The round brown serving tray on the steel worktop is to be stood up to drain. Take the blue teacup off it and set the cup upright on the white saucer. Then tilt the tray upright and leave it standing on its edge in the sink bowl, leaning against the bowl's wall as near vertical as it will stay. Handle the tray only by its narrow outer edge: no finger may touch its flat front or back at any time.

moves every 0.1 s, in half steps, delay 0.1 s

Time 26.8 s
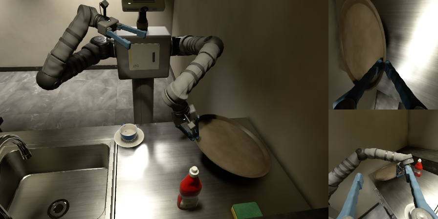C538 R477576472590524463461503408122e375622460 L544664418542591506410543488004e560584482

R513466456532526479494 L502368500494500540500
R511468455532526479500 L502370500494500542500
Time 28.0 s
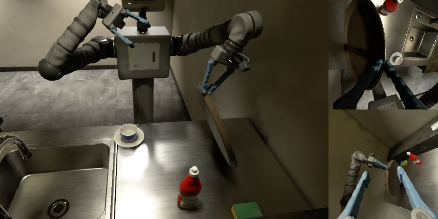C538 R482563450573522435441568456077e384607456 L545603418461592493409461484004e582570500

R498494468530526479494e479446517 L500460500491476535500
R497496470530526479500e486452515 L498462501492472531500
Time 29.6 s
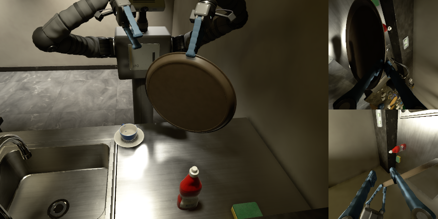C538 R481565436543548424489587549037e384577464 L527572425475578443468438428004e592559519

R509512506530526479495e519474505 L444490527502458500500
R510510509530524479500e519474507 L444494527502456500500
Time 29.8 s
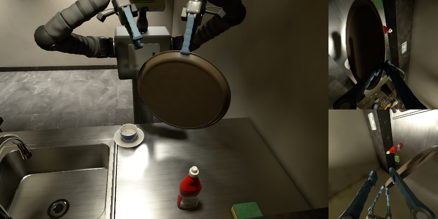C538 R482567436541553425499582557032e386576464 L522571428483578440479437425004e589556520

R508510510530526479495 L444496527500456500500
R512510511532526479500 L443496529500456500500
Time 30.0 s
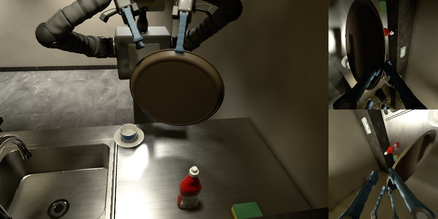C538 R482567437539557428509576564027e388573465 L517571430492579439490438422004e584551520

R514510512530524481500 L446496526500460500500
R510506509520516486500 L462496519500472500500
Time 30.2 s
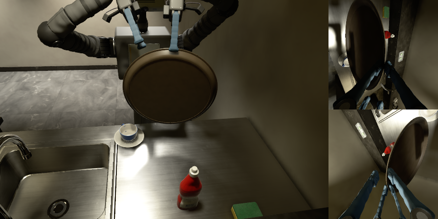C538 R484568438537562430519568571026e390572465 L512571432500578438500438422004e577547520

R505502505
hold
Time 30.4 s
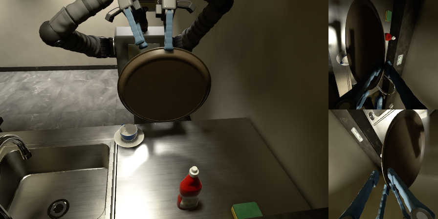C538 R484569439536564432525563573026e393571464 L508571434506578438507438422004e571543520

hold
R500500502500500500500 L500498502500500500500
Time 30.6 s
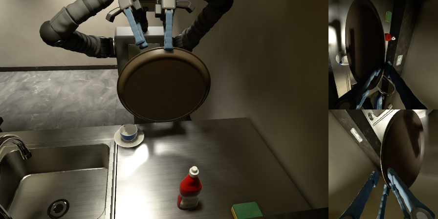C538 R485569439536565432526563574026e393571464 L509571434506578438507438422004e571543520

L500498502500498500500
hold
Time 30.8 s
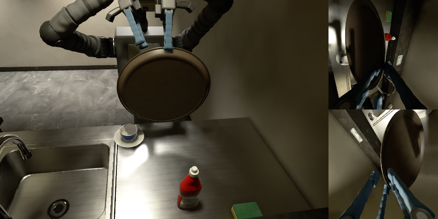C538 R484569439536565432526563574026e393571464 L509571434506578438507438422004e571543520

hold
R508512485502500500500
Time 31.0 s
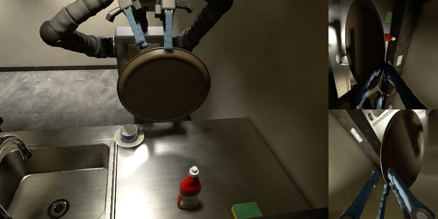C538 R485569439536565433526563574026e393571464 L509571434506578438508438422004e571543520

R516526471504498501500
R520536460 L500496500
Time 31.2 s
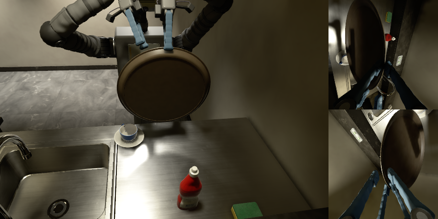C538 R485570438536565433526562574026e393571464 L509571434506578438508438422004e570543520

R518536463
R512524476
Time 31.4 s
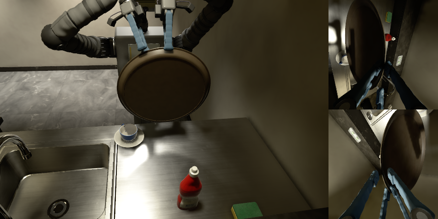C538 R487573434536566434525561575026e394574462 L509571434506578438508438422004e570543520

hold
hold
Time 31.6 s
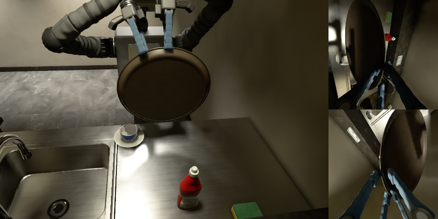C538 R488575432536566434525561575026e395576461 L509571434506578438508438422004e570543520

R500500500500500500474
hold
hold
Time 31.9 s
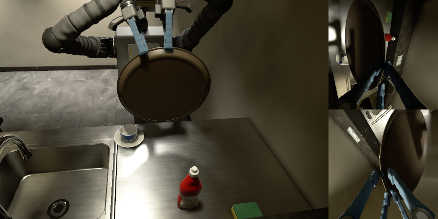C538 R488576432536566434525561575026e395577461 L509571434506578438508438422004e570543520

hold
hold
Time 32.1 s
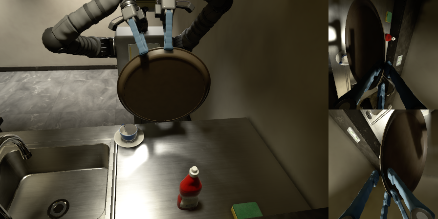C538 R488576432536566434525561575022e395577461 L509571434506578438508438422004e570543520

hold
hold
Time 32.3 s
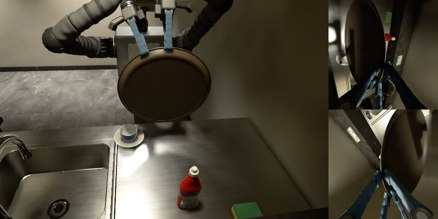C538 R488576432536566434524562575004e395577461 L509571434506578438507438422004e570543520

hold
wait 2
R498490500499502510500 L500500502500496515500
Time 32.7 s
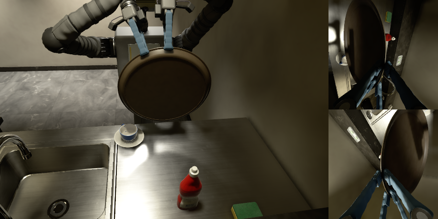C538 R488576432536566434524562575003e395576461 L509571434506578438507438422004e570543520

R496484499498500524500 L500500502501496527500
R499478498496500532500 L501504504499494537500
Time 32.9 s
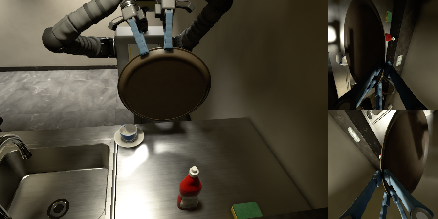C538 R488576432535567434523562575003e395576461 L508571434505578438509438422004e571543520

R499480498496500534500 L501506504498496539500
R499484498496498534500 L497510503497496536500
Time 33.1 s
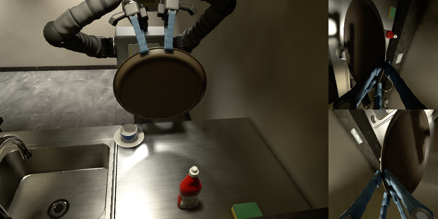C538 R488574432528569434515565574003e398569464 L509571434497579438517439422004e576546519

R499488498496498534500 L497512503497496536500
R500492500496498532500 L497516505497496536500
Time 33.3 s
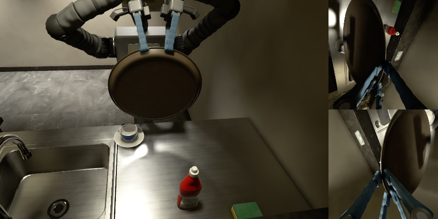C538 R488572432521571433506567574003e400564467 L508572434489577437524441423004e581550519

R500494500497500530500e526446537 L495520505498496534528
R500496500497500520500e517460531 L495516503500498525500
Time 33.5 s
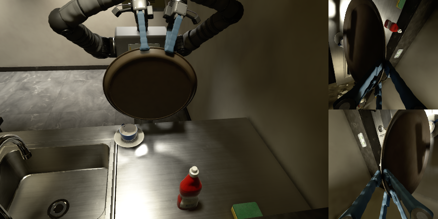C538 R488572432515572433500568573003e403559470 L508573434483575436530442424004e586554518

hold
hold
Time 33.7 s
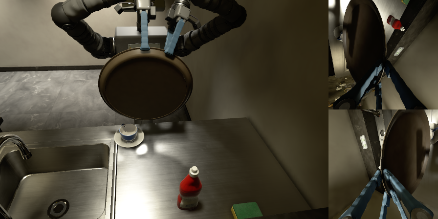C538 R488572432509573432493568573003e405555473 L508575434476572435537445425004e590558518

hold
hold
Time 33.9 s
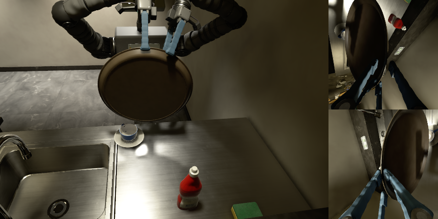C538 R488571431507573432492569572003e405554473 L508576434474572435538446425034e591559518

R494496500 L501496502
R458496487498500500500 L506474516
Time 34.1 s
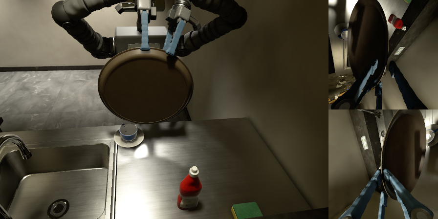C538 R488571431507573432492569572003e405554473 L508576434474572436538447425034e591559518

R416496475496500499500 L513446532500500500509
R385496465496498499500 L513424538
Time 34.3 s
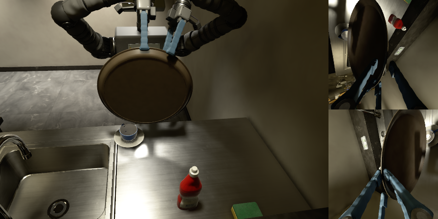C538 R486571431507573432492569572003e403555473 L508575435474572436538447425034e591559518

R377494463 L511416532500500500526
R377494463500498500500 L507412520
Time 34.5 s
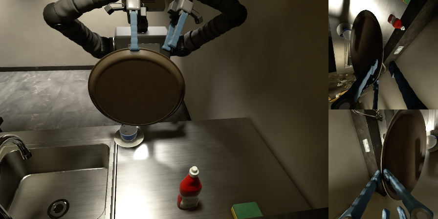C538 R476571428508571430492570571003e394557473 L509568439474572435538446425036e591556521

R377496463500498500500 L503414511
R375496462500496500500 L501438504
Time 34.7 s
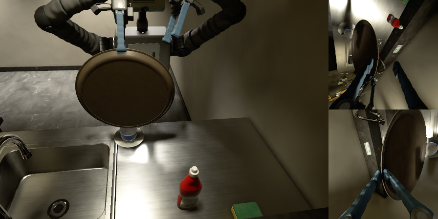C538 R465571424508571431491570571003e384561474 L510560441474572436538447425060e589553523

R378498461
R378496461500496498500
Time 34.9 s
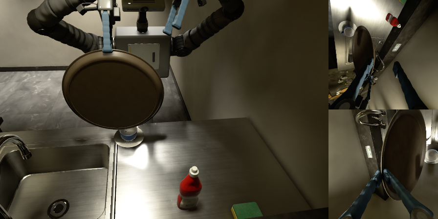C538 R457571422509571431490570571003e375564476 L510555441474572436538447425060e586550524

R380496461
R378496461498498500500
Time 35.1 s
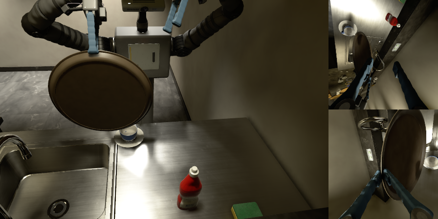C538 R446571418510572431489570571003e367568479 L510553441474572436538447425060e586550524

R378498461498498500500
R378498461
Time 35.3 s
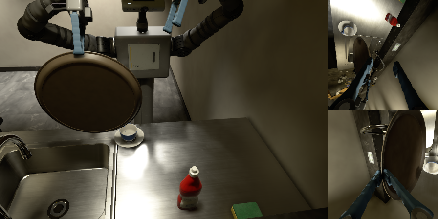C538 R432571413511572431488570571003e361572482 L510553441474572436538447425060e586550524

R377502463
R379510465500500500500
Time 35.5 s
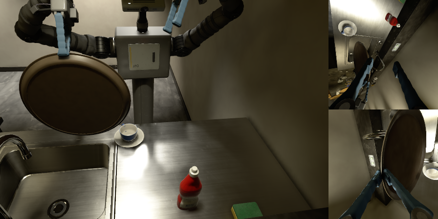C538 R421571410512571431488570570003e355576485 L510553441474572436538447425060e586550524

R383526466
R392550471
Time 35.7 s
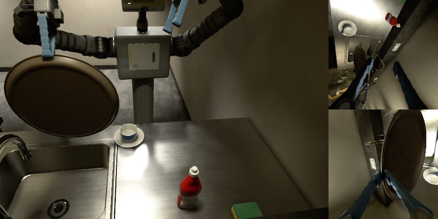C538 R410572406512571431488570570003e350580487 L510553441474572436538447425060e586550524

R405572476
R429594486
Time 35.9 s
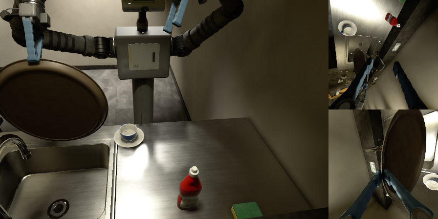C538 R400576403512571431487570570003e346585490 L510553441474572436538447425060e586550524

R450608494
R473614501
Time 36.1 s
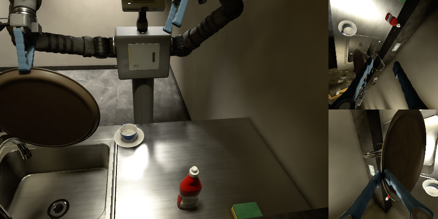C538 R394582402512571431487570570003e341591493 L510553441474572436538447425060e586550524

R484612504
R496606509
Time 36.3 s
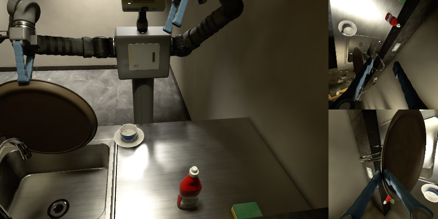C538 R389594401512571431488570570003e337597497 L510553441474572436538447425060e586550524

R498602510
R499600512
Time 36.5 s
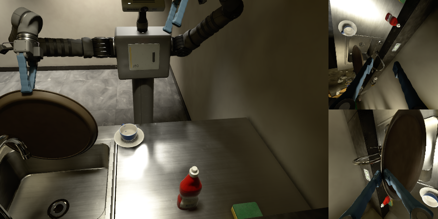C538 R389602401512571431488570570003e334602500 L510553441474572436538447425060e586550524

R498598516
R497590530498500500500
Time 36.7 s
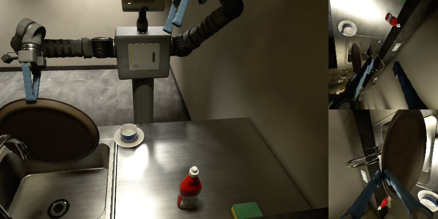C538 R389614402512571431488570570003e332606504 L510553441474572436538447425060e586550524

R493578546496500499500
R490558557496500499500
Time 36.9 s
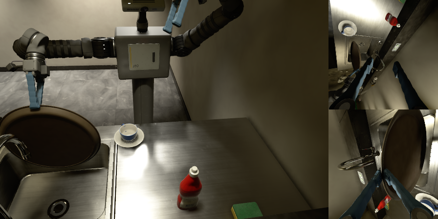C538 R389623404512571430488571570003e330609508 L510553441474572436538447425060e586550524

R489540561496498499500
R491526562496498499500
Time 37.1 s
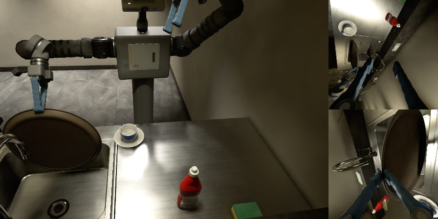C538 R388629409512569429488572568003e328611515 L510553441474572436538447425060e586550524

R491520562494500499500
R490516555494500499500e487520567
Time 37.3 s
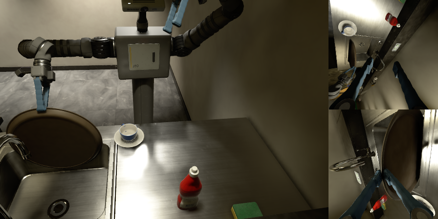C538 R387632414513568428488573567003e326612521 L510553441474572436538447425060e586550524

R492514548496500499500
R494514533
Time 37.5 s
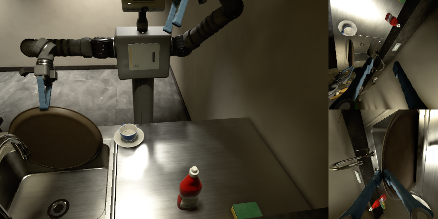C538 R386633420512567427488575566003e325614528 L510553441474572436538447425060e586550524

R497518522
R498522510
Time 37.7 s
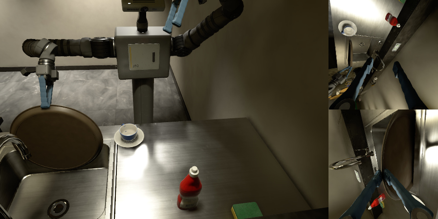C538 R385635423513566426488575565003e324615532 L510553441474572436538447425060e586550524

R499522504
R499516506
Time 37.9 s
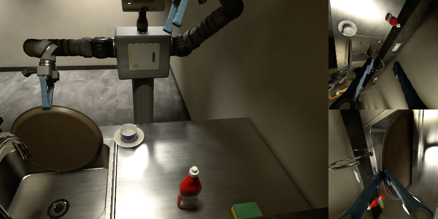C538 R385637424513566426488575565003e324616533 L510553441474572436538447425060e586550524

R498506508
hold
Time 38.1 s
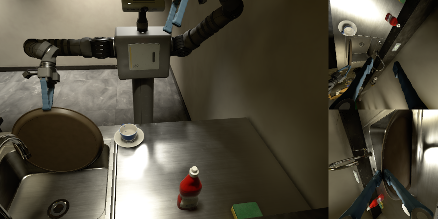C538 R385638424513566426488575565003e324616534 L510553441474572436538447425060e586550524

hold
hold
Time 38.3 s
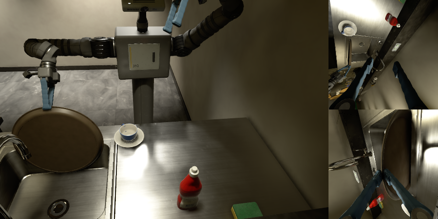C538 R385638425513566426488575565003e324616535 L510553441474572436538447425060e586550524

R502504500500500500540
R502504500500500500540
R502504500500500498540
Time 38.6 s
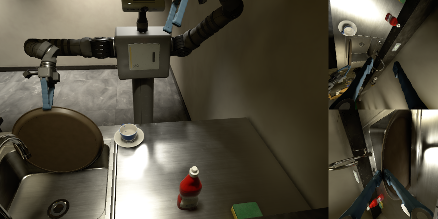C538 R385638425513566426488576564003e324616535 L510553441474572436538447425060e586550524

R500504502500500498540
R500504502500500498540
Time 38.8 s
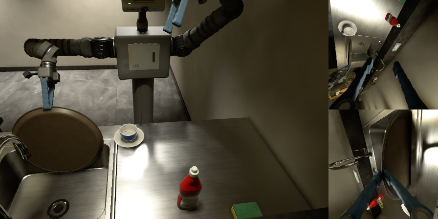C538 R385638425513565425488576564003e324616535 L510553441474572436538447425060e586550524

R500504500502500500540
R500500500500500500527
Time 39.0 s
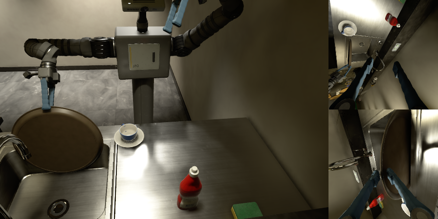C538 R385639425513565426489576564035e324616535 L510553441474572436538447425060e586550524

hold
R499484512
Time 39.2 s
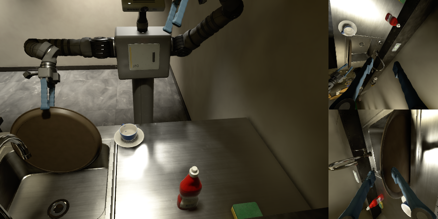C538 R385639425513566426488575565048e324616535 L510553441474572436538447425060e586550524

R495452530
R493420546500500500508
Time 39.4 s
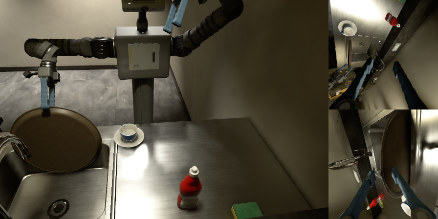C538 R385638425513566426488576565048e324616536 L510553441474572436538447425060e586550524

R491402551
R492392549502500500514
